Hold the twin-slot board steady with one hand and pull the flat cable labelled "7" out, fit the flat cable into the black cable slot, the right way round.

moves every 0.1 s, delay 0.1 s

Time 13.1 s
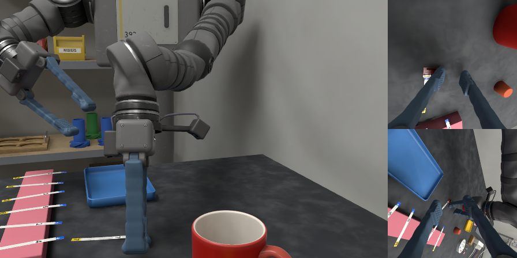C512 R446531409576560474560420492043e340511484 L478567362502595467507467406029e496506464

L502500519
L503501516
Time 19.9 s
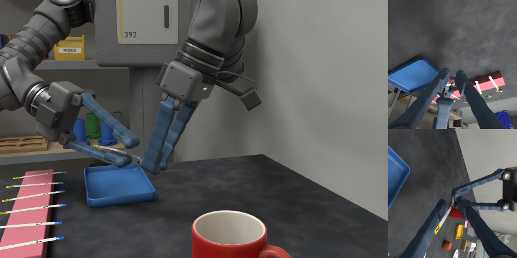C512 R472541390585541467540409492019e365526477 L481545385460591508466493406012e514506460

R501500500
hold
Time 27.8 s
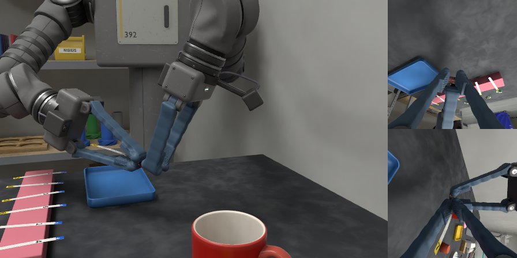C512 R477543385585540466540408492000e372527474 L482546385460591508466493406012e514506460

R497499501
hold
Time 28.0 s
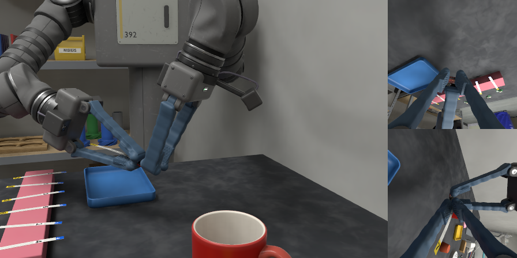C512 R476543385585540466540408492000e372527474 L481546385460591508466493406012e514506460

hold
hold
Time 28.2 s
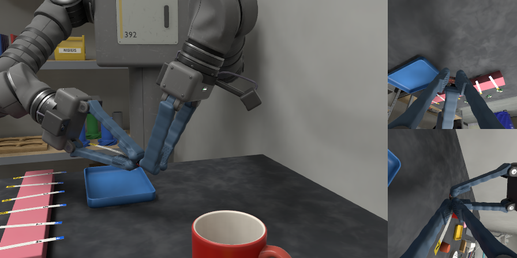C512 R476543385585540466540408492000e371527475 L481545385460591508466493406012e514506460

R500500500500500500510
R499500500500500500503
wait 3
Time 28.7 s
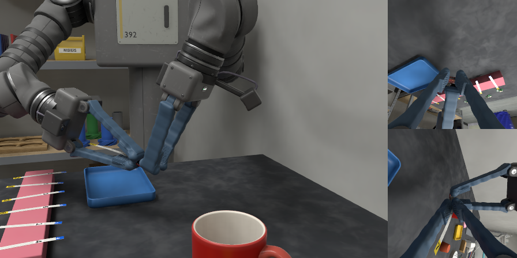C512 R476543385585540466540408492004e371527475 L481546385460591508466493406012e514506460

hold
hold
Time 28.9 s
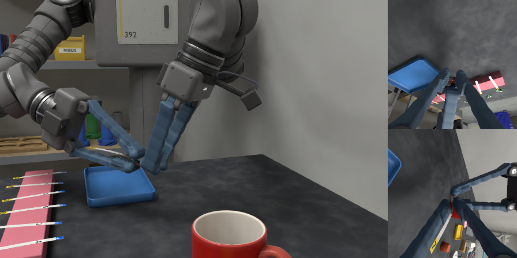C512 R475543385585540466540408492008e371527475 L481545385460591508466493406012e514506460

R495499502
R487497505500500500518
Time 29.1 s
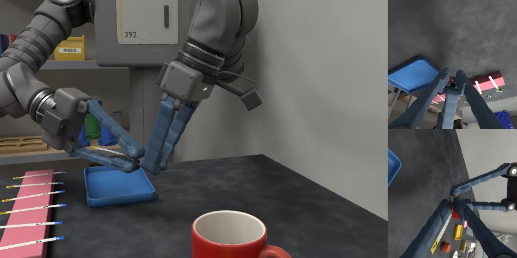C512 R475543385585540466540408492008e371527475 L481545385460591508466493406012e514506460

R474494510
R464491515500500500535
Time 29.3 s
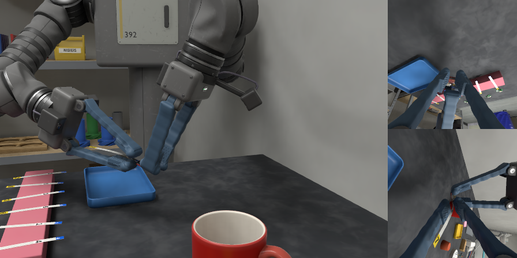C512 R473542386585540466540408492008e370527475 L481545385460591508466493406012e514506460

R456490518
R454488518500500500536
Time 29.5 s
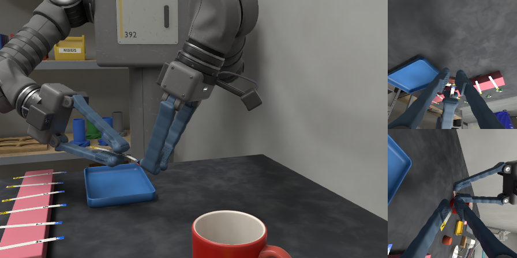C512 R467541389585540466540409492008e365526478 L481545385460591508466493406012e514506460

R455488518e465494523 L500502499500498498500
R458487516 L500505498500495495500
